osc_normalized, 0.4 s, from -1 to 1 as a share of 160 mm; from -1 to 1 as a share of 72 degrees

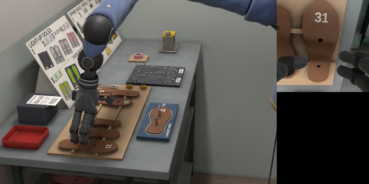R 857 -23 56, 14 2 -99, 33 94 6, 55, tips 0 -40 165, 15 38 166, -15 38 166. Camera 870 1295 789, -13 -90 -41, -99 16 -3

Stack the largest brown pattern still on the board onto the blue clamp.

[0.022, 0.004, -0.144, -0.034, 0.099, -0.008, 0.27, 0.000, 0.000, 0.000, 0.000, 0.000, 0.000, 0.000, 0.000, 0.000]
